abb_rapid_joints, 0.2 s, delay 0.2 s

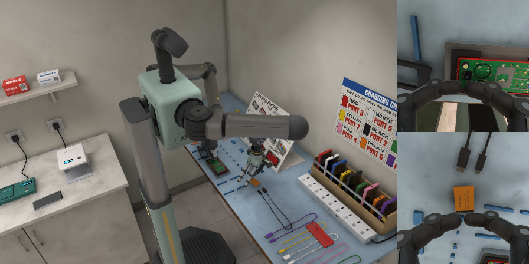R joints 87 36 -121 119 -62 -17 -24, 379 -166 924, -1 0 -100, -97 -25 1, 2, tips 0 -11 129, 23 103 129, 0 9 130, -23 103 129. L joints 75 21 -121 127 -69 -33 -77, 263 104 892, 1 1 -100, -1 -100 -1, 2, tips 0 11 129, 23 -102 129, 0 -9 130, -23 -103 129. Torso joints 883. Base. Camera -286 -1141 2066, 29 75 -59, 90 -43 -10
T_ROB_R: MoveAbsJ [87.3,35.5,-120.9,119.4,-62.0,-16.9,-24.2], vmax, fine, tool0;
T_ROB_R: g_MoveTo 2.4;
T_ROB_R: Set_thumb [0.0,-11.1,129.2];
T_ROB_R: Set_index [23.0,102.6,129.2];
T_ROB_R: Set_middle [0.0,9.0,130.2];
T_ROB_R: Set_ring [-23.0,102.9,128.8];
T_ROB_L: MoveAbsJ [75.2,21.3,-121.1,127.3,-68.9,-33.3,-76.8], vmax, fine, tool0;
T_ROB_L: g_MoveTo 1.9;
T_ROB_L: Set_thumb [0.0,10.9,128.9];
T_ROB_L: Set_index [23.0,-102.4,129.3];
T_ROB_L: Set_middle [0.0,-8.7,130.4];
T_ROB_L: Set_ring [-23.0,-102.9,128.9];
Set_torso [882.9];
Set_base [0.0,0.0,0.0];

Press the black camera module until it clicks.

T_ROB_R: g_MoveTo 3.2;
T_ROB_R: Set_thumb [0.0,-11.4,129.1];
T_ROB_R: Set_index [23.0,102.9,129.4];
T_ROB_R: Set_middle [0.0,9.3,130.4];
T_ROB_R: Set_ring [-23.0,102.8,128.9];
T_ROB_L: MoveAbsJ [73.9,21.3,-121.7,125.6,-67.6,-34.2,-78.7], vmax, fine, tool0;
T_ROB_L: g_MoveTo 2.6;
T_ROB_L: Set_thumb [0.0,11.2,129.4];
T_ROB_L: Set_index [23.0,-102.8,128.9];
T_ROB_L: Set_middle [0.0,-9.3,130.6];
Set_base [0.0,-0.1,0.0];
